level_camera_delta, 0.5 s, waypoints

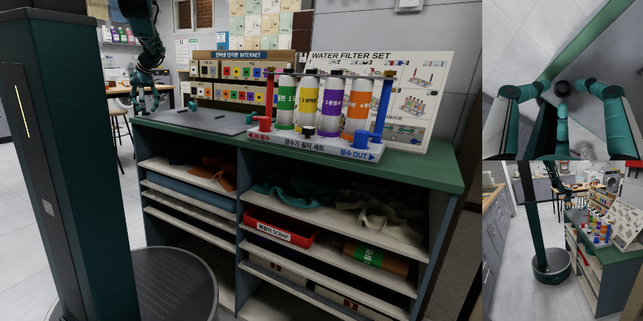R -396 191 1105, 0 100 0, 94 0 -33, 46, tips 0 -31 152, 27 16 152, -27 16 152. Base. Camera 983, 1 35 94, 100 -2 0

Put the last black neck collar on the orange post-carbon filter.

R500509500500500500485t500507500i494497500m507496500 B500500500
